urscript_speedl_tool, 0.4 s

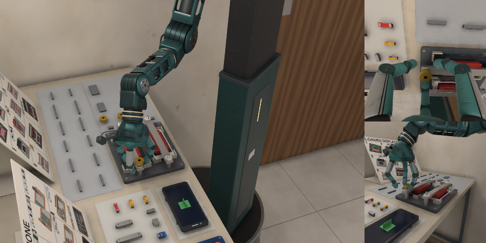R -114 961 980, 1 100 1, 10 -1 100, 47, tips 0 -29 152, 26 15 152, -32 18 154. Base. Camera 1030, 2 63 77, 100 -3 0

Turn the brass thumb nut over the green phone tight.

speedl(in_tool([-0.038, 0.099, 0.000, 0.00, -0.01, -0.13]), a=5)
rq_move(181)
set_thumb([0.000, -0.003, 0.000])
set_index([0.000, 0.000, 0.000])
set_middle([0.003, -0.001, 0.000])
set_base([0.000, 0.000, 0.000])
